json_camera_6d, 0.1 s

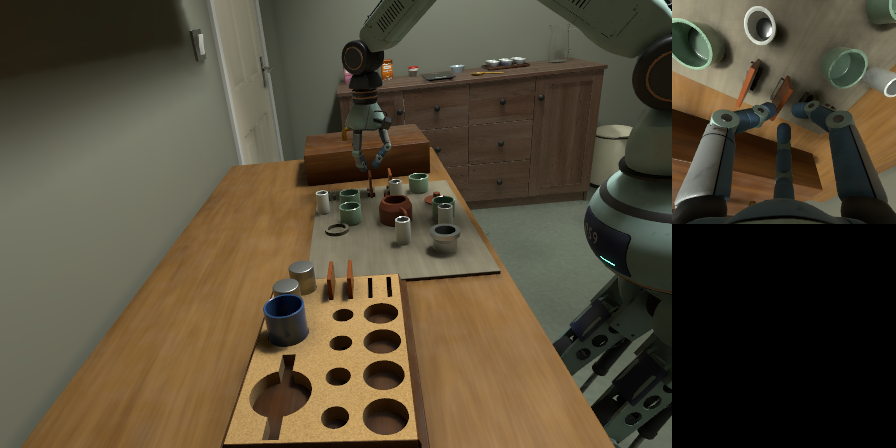R 77 -150 1146, 7 91 42, -100 5 4, 21, tips 0 -19 146, 16 10 147, -16 9 147. Base. Camera 437, -11 -90 -41
{"arm": {"position": [0.077, -0.150, 1.146], "rotation": [-0.019, 0.419, -0.908, -0.998, 0.053, 0.045], "gripper": 0.021, "thumb": [0.000, -0.019, 0.146], "index": [0.016, 0.010, 0.147], "middle": [-0.016, 0.009, 0.147]}, "base": [0.000, 0.000, 0.000]}

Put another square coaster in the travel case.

{"arm": {"position": [0.077, -0.145, 1.148], "rotation": [-0.019, 0.419, -0.908, -0.998, 0.053, 0.045], "gripper": 0.021, "thumb": [0.000, -0.018, 0.146], "index": [0.015, 0.009, 0.147], "middle": [-0.016, 0.010, 0.147]}, "base": [0.000, 0.000, 0.000]}
